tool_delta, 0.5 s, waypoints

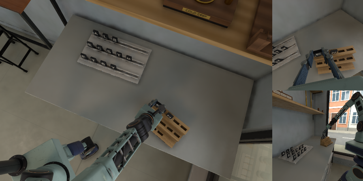R 119 897 196, 39 77 51, 80 0 -60, 35. Base. Camera 1147, 1 96 29, 100 -1 0

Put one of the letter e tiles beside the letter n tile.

R469608506500500500490 B500500500
